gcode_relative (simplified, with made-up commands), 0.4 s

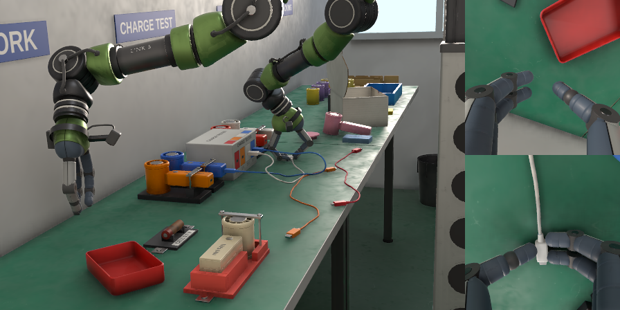R 363 -374 799, -4 -2 -100, 91 41 -5, 9, tips 0 -15 128, 12 12 130, -12 12 130. L 536 409 916, -1 -1 -100, -34 94 0, 24, tips 0 21 146, 12 -20 146, -12 -21 147. Base. Camera -116 1325 1263, 35 -90 -24, -94 -35 -5

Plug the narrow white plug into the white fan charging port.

T1 G91 G1 X-0.2 Y-0.6 Z9.2 A0.0 B0.0 C0.0 S0.0
